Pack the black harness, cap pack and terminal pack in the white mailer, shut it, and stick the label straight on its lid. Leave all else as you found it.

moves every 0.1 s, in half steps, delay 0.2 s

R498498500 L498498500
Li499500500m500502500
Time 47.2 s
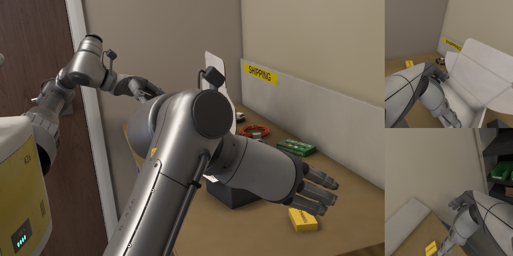C519 R530568394539549578577529443104t509490633i525612635m507613635r489613631e455587310 L468577542571563469467491406103t509510633i525388635m506387635r489387631e375578595

Li497500500m499521498r499511501
Li494500500m498547484r499545493
Li493500500m500558458r500563468
Lm501542454r501554444
Li497500500m502518467r502525450
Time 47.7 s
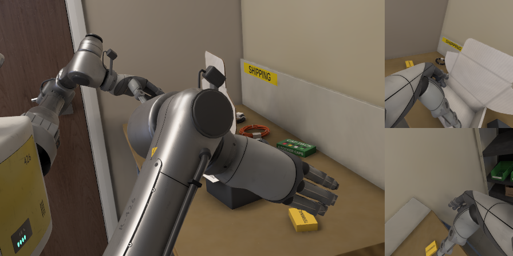C519 R530568394539549578577529443104t509490633i525612635m507613635r489613631e455587310 L468577542571563469467491406088t509510633i520388635m505423627r487417629e375578595

Lr501505472
Lm500501493
Lm500500495r500500497
Ri499500500m500498500 Lm500500496
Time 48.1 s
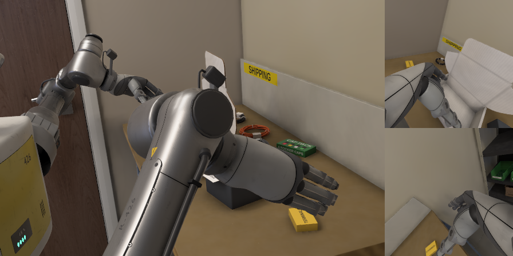C519 R530568394539549578577529443104t509490633i525612635m507613635r489613631e455587310 L468577542571563469467491406073t509510633i516388634m507453584r489457573e375578595

Ri497500500m499479498r500489501
Ri494500500m498453484r499455493
Ri493500499m500442458r499437468
Rm501458454r500446443
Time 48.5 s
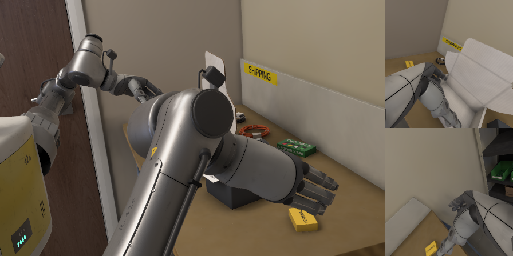C519 R530568394539549578577529443094t509490633i522612635m505589632r488596632e455587310 L468577542571563469467491406073t509510633i516388634m507453580r489457571e375578595

Rm502482467r501475449
Rr501494476
Rm500498493r501499493
Rm500500495r501501497
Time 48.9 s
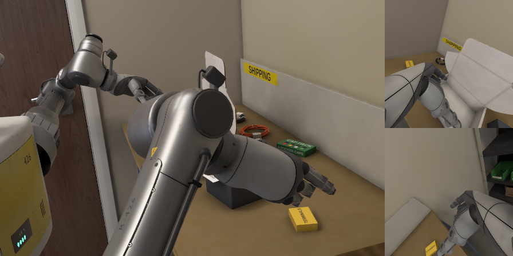C519 R530568394539549578577529443074t509490633i517612634m507547586r489543574e455587310 L468577542571563469467491406073t509510633i516388634m507453580r489457571e375578595

hold
Rr500501498
hold
R493498493498500500500t501505501i500492502 L496488498t501495501i500507501
R478496480490504501500t501508501i499490502 L496464498t501492501i500510501
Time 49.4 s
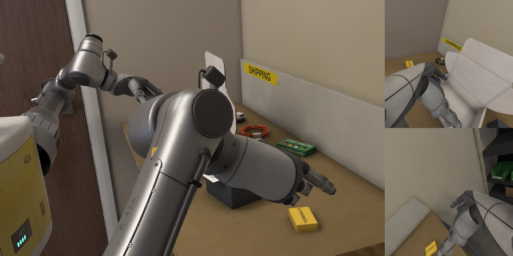C519 R530568394539549578577529443073t509490633i517612634m507547581r490544572e455587310 L468577542571563469467491406073t509510633i516388634m507453580r489457571e375578595

R463494464480506500500t502510500 L496436498t502490501i500512501
R452492453474508501500t501504500i500495500 L496416498t502490500i500510500
R447494447470508503500t500503500i500497500 L498404498t502491500i500510500
R445494444470510503500t500503500i500499500 L498400500t502491500i500511500
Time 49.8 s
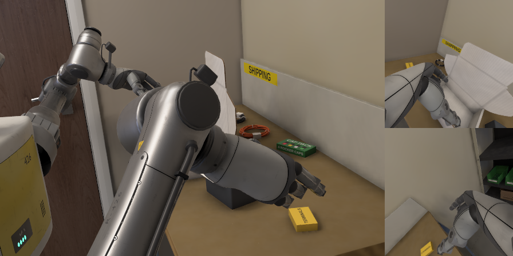C519 R526567391541555573576525440061t510498634i516603636m507547581r489544571e452584307 L468571542571563469467491406060t510502634i516398635m507453580r489457571e378574596

R445494446470510503500t500512501i500491501m500500498r500500498 L498400500t502490500i500511500
R445494448468508503500t500501500i500499500m500500499r500500501 L496402498t502490500i500511500
R448494453470508503500t500504500i500496500r501500500 L498410498t502491500i500505500
R459494462478506502500t499496499i500504499m500500501r500500501 L498428498t502491500i500505500
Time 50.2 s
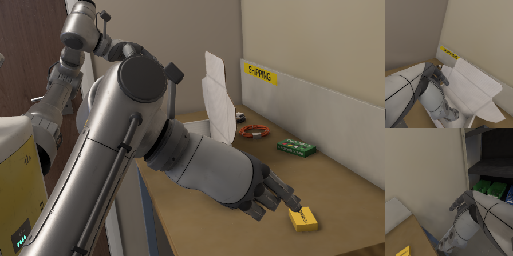C519 R514567377545571555570510429050t511506634i516596636m507547580r489544570e441572300 L468548542571563468466491406039t512489634i516413635m507453580r489457571e388560594

R472496473486504503500e475474490 L498450500t500496499i501507499m500500499
R487498487492502501500e486480497 L498476500t500504500i500501500m500499500
Re494492497 Lt500503500i500501500m500500501
R498498502t500499500 Lt500498500m500500501
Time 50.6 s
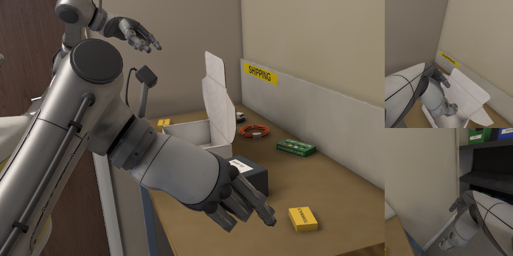C519 R507567370546579542567500426053t511503634i516599635m507547580r489543571e436566297 L468534542571563468466491406026t514480634i517421635m507453580r489457571e393554593

Lt501489499i501509499m500500499r500500499
Lt500499500i499500500m500500499r501500500
Lt500499500
R496498498 L496498498m500500501r500500501
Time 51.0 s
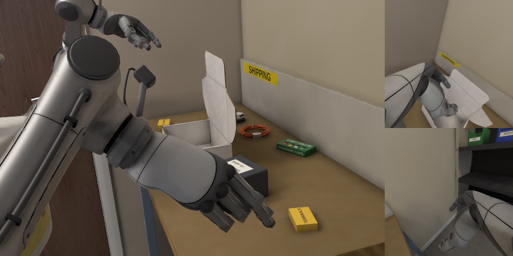C519 R507567370546579541567500426055t511502634i516599635m507547580r489544571e436566297 L468534542571563469466491406022t514477634i517424635m507453580r489457571e393554593

hold
L496498500
L496498500
hold
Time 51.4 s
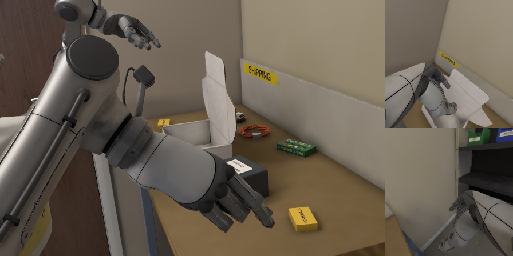C519 R507567370546579541567500426055t511502634i516599635m507547580r489544571e435566297 L468534542571563469466491406025t514478634i516420635m507453580r489457572e393554593

hold
Re486480497
Re467452493
R496496500e457438492
Re456440494
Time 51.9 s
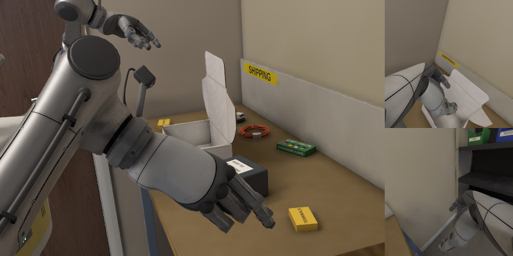C519 R507567370546579541567500426055t511502634i516599635m507547580r489544571e434564297 L468534542571563469466491406025t514478634i516420635m507453580r489457572e393554593

Re460444498
Re466452501
Re470454503
Re472458503
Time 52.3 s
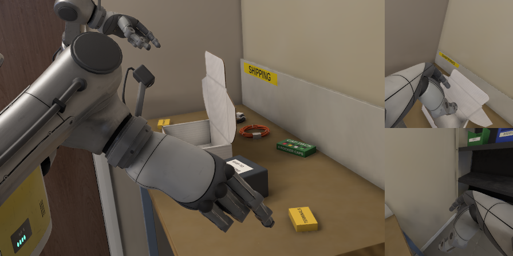C519 R507567370546579541567500426055t511502634i516599635m507547580r489544571e426552296 L467534542571563469467491406025t514478634i516420635m507453580r489457572e393554593

Re473460505
Re477464508
Re479464508
Re483468508
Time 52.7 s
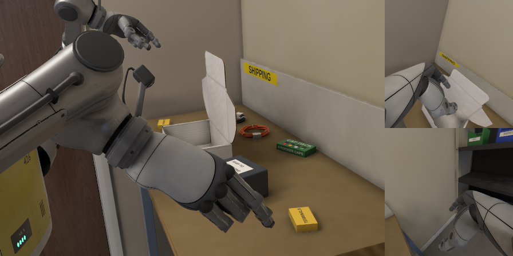C519 R507567370546579541567500426055t511502634i516599635m507547580r489544571e419543297 L468534542571563469467491406025t514478634i516420635m507453580r489457572e393554593

Re483470508
hold
hold
hold
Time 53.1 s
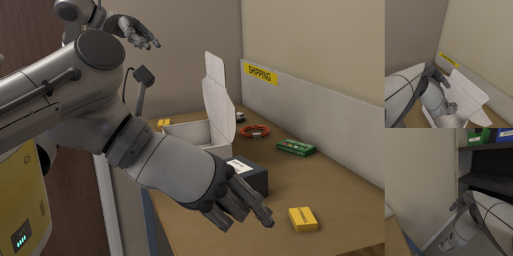C519 R507566370546579541567500426055t511502634i516599635m507547580r489544571e415536298 L468534542571563469467491406025t514478634i516420635m507453580r489457572e393554593

B500500501
B502499507
B505498520
B508497535
B511497548
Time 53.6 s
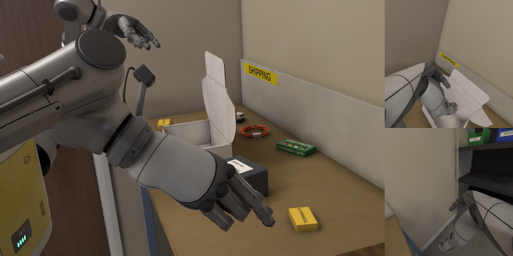C519 R508566371545579542568500427055t511502634i516599635m507547580r489544571e419535299 L466534543572563470468491406025t514478634i516420635m507453580r489457572e390554593

B514496559
B516495568
B517495574
B518495576
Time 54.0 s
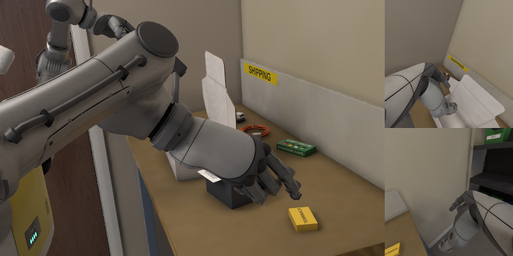C519 R520566387539579547577500436055t511502634i516599635m507547580r489544571e439535304 L457534553575563479480491402025t514478634i516420635m507453580r489457572e376554592

B518494576
B517494572
B515495565
B513496555
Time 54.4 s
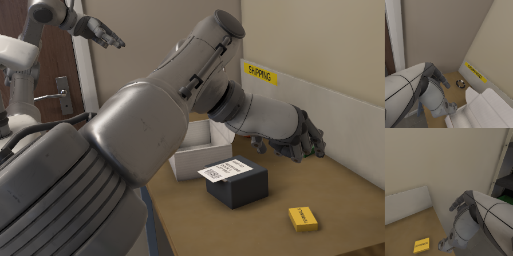C519 R536566418528579555589500454055t511502634i516599635m507547580r489544571e475535320 L439534566578563495501491400025t514478634i516420635m507453580r489457572e351554587

R496498498 B510497543
B507498530
B504499515
hold
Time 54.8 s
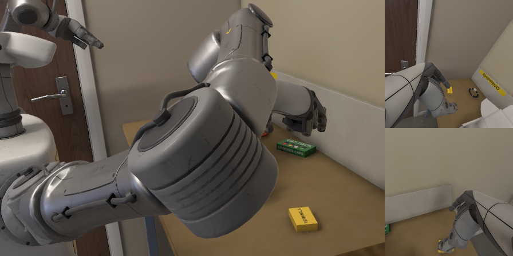C519 R543567444519579558595500469055t511502634i516599635m507547580r489544571e499535336 L423534573577563508518491402025t514478634i516420635m507453580r489457572e333554580

hold
hold
hold
hold
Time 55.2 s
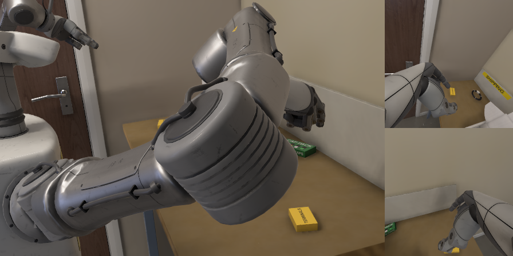C519 R543566448517579559596500472055t511502634i516599635m507547580r489544571e503535339 L420534574577563510521491403025t514478634i516420635m507453580r489457572e330554578

hold
L498500500
L500504502
L503506506
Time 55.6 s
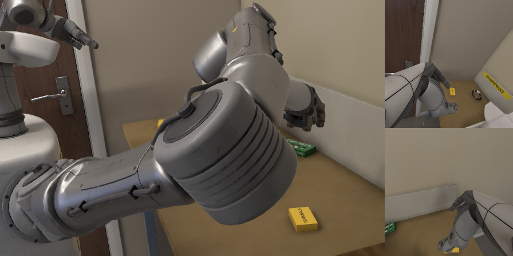C519 R544567448517579559596500472055t511502634i516599635m507547580r489544571e503535339 L420534574577563510521491403025t514478634i516420635m507453580r489457572e330554578

L505510511498500500500e505512507
L507514515e507518511
L510516517496502500500e507520511
L512520517e507522511
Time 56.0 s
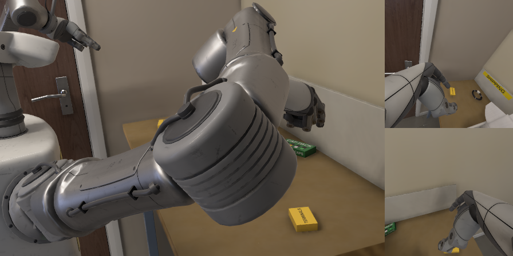C519 R544567448517579559596500472055t511502634i516599635m507547580r489544571e503535339 L421536576577563510520490403025t514478634i516420635m507453580r489457572e330555579

L516524518496502500500e511528515
L522526518496504500500e515526515
L528528519496506500500e519526516
L532530517496506500500e522528518
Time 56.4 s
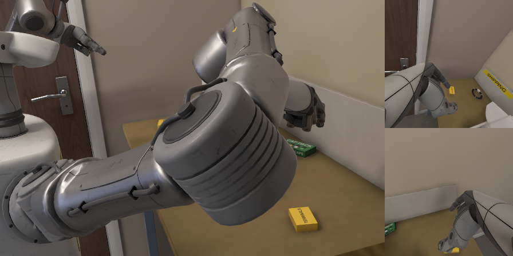C519 R544566448517579559596500472055t511502634i516599635m507547580r489544571e503535339 L426542581577563506518487403025t514478634i516420635m507453580r489457572e333562582

L539532514496508502500e530528521
L545532508498510502500e538524522
L552534505498512502500e540524522
L558534500498512502500e544524524
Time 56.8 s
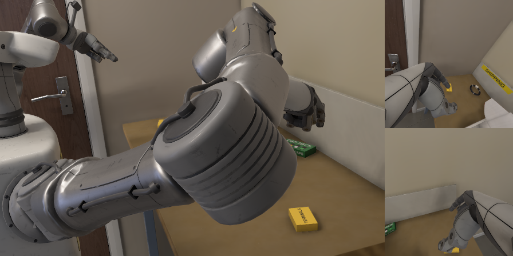C519 R544567448517579559596500472055t511502634i516599635m507547580r489544571e503535339 L433548584577564501514485402025t514478634i516420635m507453580r489457572e337566585

L563532492500514502500e550518523
L566528486502516504500e554512523
L568526480501518506500e560510524
L569524475503518506500e564506522
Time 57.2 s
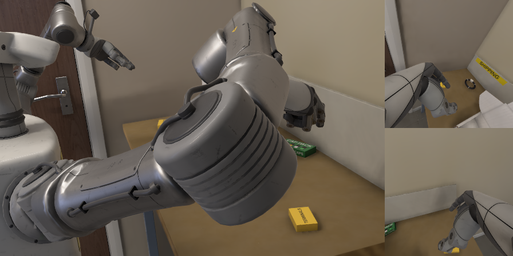C519 R544567448517579559596500472055t511502634i516599635m507547580r489544571e502535339 L446555583575566493505484401025t514478634i516420635m507453580r489457572e346570590

L569524469506518505500e563496516
L566518464506518505500e561492514
L560516462507518507500e557486512
L556514463509516507500e559486510
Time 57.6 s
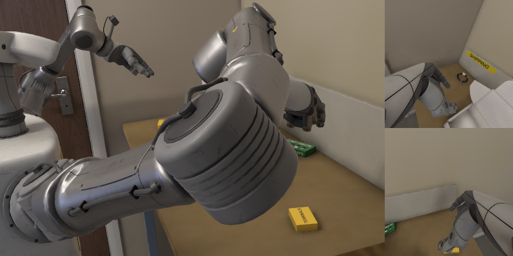C519 R544566448517579559596500472055t511502634i516599635m507547580r489544571e502535339 L462561577570570485491487401025t514478634i516420635m507453580r489457572e362570595

L552512463510516505500e554482505
L546510464508514505500e546478502
L539508468510512505500e540478502
L533506471510512505500e536478499
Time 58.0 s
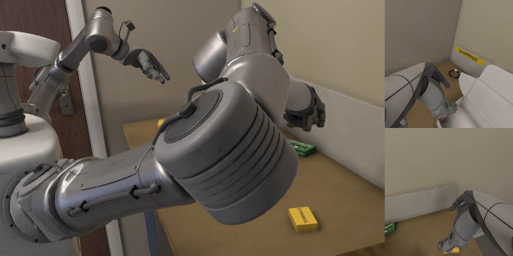C519 R544567448517579559596500472055t511502634i516599635m507547580r489544571e502535339 L472565570564574482481493402025t514478634i516420635m507453580r489457572e371567596

L527506474508510505500e532482499
L518502480506508503500e524486498
L514502483506506503500e516488500
L509500489e512490499
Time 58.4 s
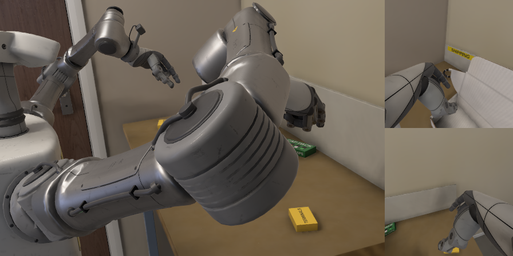C519 R544567448517579559596500472055t511502634i516599635m507547580r489544571e502535339 L480566564560578482474498404025t514478634i516420635m507453580r489457572e380561596

L505500492502502500500
hold
hold
hold
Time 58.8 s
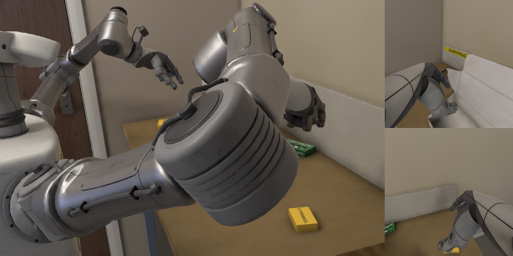C519 R544567448517579559596500472055t511502634i516599635m507547580r489544571e502535339 L481567562559579483472500404025t514478634i516420635m507453580r489457572e381560596

hold
L498498504500502500500
L497508528500508500500
L499520554500514500500
L504532579500518502500
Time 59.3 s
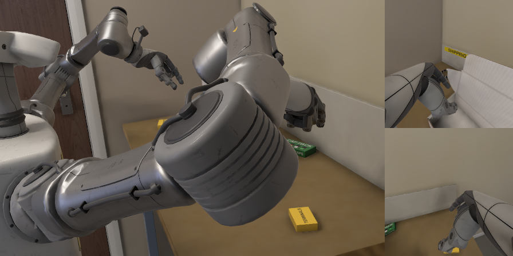C519 R544567448517579559596500472055t511502634i516599635m507547580r489544571e502535339 L481567563559579482471500404025t514478634i516420635m507453580r489457572e381560596

L511540592500520502500
L521544594500518500500
L529544591500516500500
L538544588500512500500
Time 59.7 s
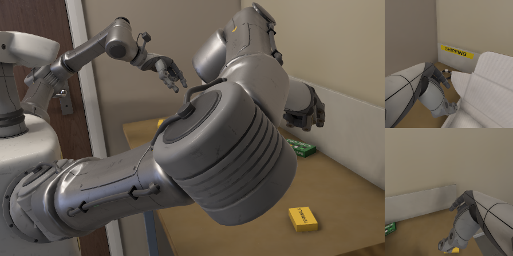C519 R543566448517579559596500472055t511502634i516599635m507547580r489544571e502535339 L484576582554580473457499410025t514478634i516420635m507453580r489457572e367565595

L544546585500510500500
L549548579500508500500
L553546575502506500500
L557546574502504500500
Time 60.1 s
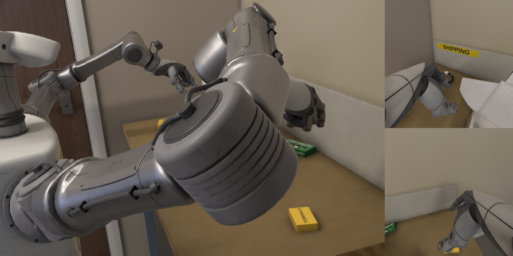C519 R544567448517579559596500472055t511502634i516599635m507547580r489544571e502535339 L491584598551580469450498414025t514478634i516420635m507453580r489457572e369571596

L561544574502504500500
L563542572504506500500
L565538571504508502500
L566540561506512503500
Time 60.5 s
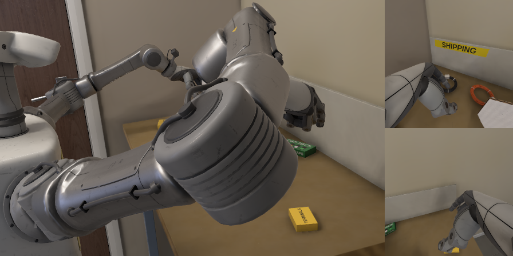C519 R544567448517579559596500472055t511502634i516599635m507547580r489544571e502535339 L505595616548581466445498416025t514478634i516420635m507453580r489457572e385582598

L566542547508514505500
L544548524508510503500
L520546506
L504528498
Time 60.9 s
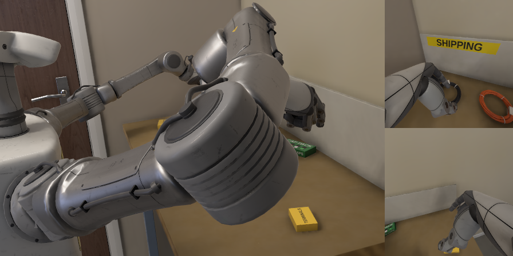C519 R544567448517579559596500472055t511502634i516599635m507547580r489544571e502535339 L517604626542583465438499422025t514478634i516420635m507453580r489457572e401587596

L498508498
hold
L500498498
L500500498t500498500i500502500
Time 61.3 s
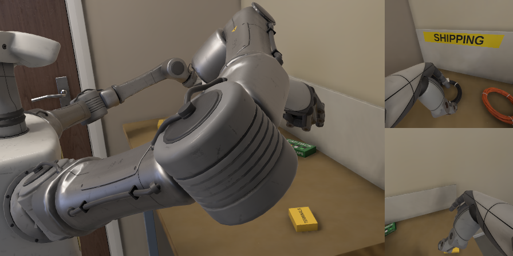C519 R543566448517579559596500472055t511502634i516599635m507547580r489544571e502535339 L518608627543584466438500422025t514478634i516420635m507453580r489457572e401589595

L500516498t501495500i500505500
L500534496
L500542496t501496500i500505500
L500540496t500497500i500505500
